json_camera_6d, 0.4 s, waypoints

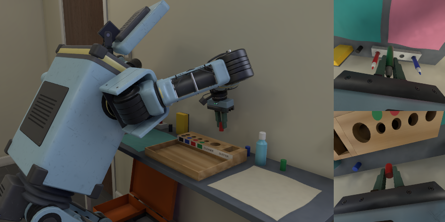R 241 61 1257, 14 93 33, -64 -17 75, 19. L -125 -43 1553, 23 90 37, -55 -19 81, 18. Base. Camera 452, 0 -97 -23
{"right": {"position": [0.241, 0.061, 1.257], "rotation": [-0.752, 0.318, -0.577, -0.643, -0.166, 0.747], "gripper": 0.019}, "left": {"position": [-0.125, -0.043, 1.553], "rotation": [-0.803, 0.388, -0.452, -0.550, -0.193, 0.812], "gripper": 0.018}, "base": [0.000, 0.000, 0.000]}

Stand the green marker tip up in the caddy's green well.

{"right": {"position": [0.251, 0.051, 1.183], "rotation": [-0.589, 0.350, -0.728, -0.801, -0.134, 0.584], "gripper": 0.010}, "left": {"position": [-0.025, -0.014, 1.427], "rotation": [-0.911, 0.334, -0.241, -0.322, -0.215, 0.922], "gripper": 0.012}, "base": [0.000, 0.000, 0.000]}
